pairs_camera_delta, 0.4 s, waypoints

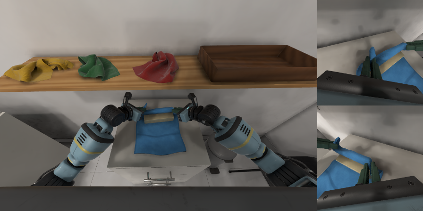R 95 27 623, -57 -7 82, 72 -51 46, 8. L -89 22 618, 47 -9 88, 82 43 -39, 5. Base. Head 0 49. Camera 1323, 0 -66 -75

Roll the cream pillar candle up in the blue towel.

R: position x=-1 y=-9 z=-22 rotation rx=+0.4 ry=-0.5 rz=+0.3 grip=-1 | L: position x=+4 y=-3 z=-23 rotation rx=+2.1 ry=+2.6 rz=+0.6 grip=-5 | head pan=+0.0 tilt=-0.1
